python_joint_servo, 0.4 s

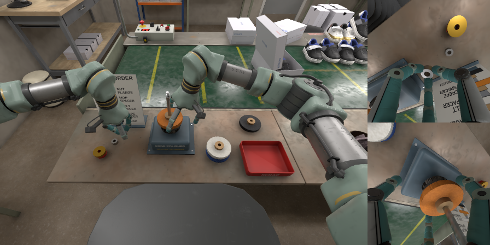R joints 79 17 -78 91 -128 101 130, 510 20 920, 0 26 -97, -1 97 26, 121, tips 0 -69 147, 60 34 147, -59 34 147. L joints 83 48 -89 110 -130 106 119, 467 235 888, 0 0 -100, 0 100 0, 19, tips 0 16 144, 17 -10 146, -14 -9 144. Torso joints 354. Base. Head 0 50. Camera 104 2 1383, 64 0 -77, 0 -100 0
right.servo_j([1.379, 0.297, -1.369, 1.590, -2.226, 1.768, 2.277])
right.gripper.move(0.121)
right.move_thumb(0.000, -0.069, 0.147)
right.move_index(0.060, 0.034, 0.147)
right.move_middle(-0.059, 0.034, 0.147)
left.servo_j([1.440, 0.830, -1.553, 1.915, -2.266, 1.845, 2.076])
left.gripper.move(0.019)
left.move_thumb(0.000, 0.016, 0.144)
left.move_index(0.017, -0.010, 0.146)
left.move_middle(-0.014, -0.009, 0.144)
torso.move(0.354)
base.move(0.000, 0.000, 0.000)
head.move(0.000, 0.873)

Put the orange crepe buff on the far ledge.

right.servo_j([1.378, 0.297, -1.368, 1.589, -2.227, 1.766, 2.279])
right.gripper.move(0.122)
right.move_middle(-0.059, 0.035, 0.147)
left.servo_j([1.276, 0.828, -1.571, 1.852, -2.346, 1.699, 2.100])
left.gripper.move(0.004)
left.move_thumb(0.000, 0.007, 0.140)
left.move_index(-0.005, 0.000, 0.134)
left.move_middle(0.004, -0.005, 0.135)
head.move(0.000, 0.871)
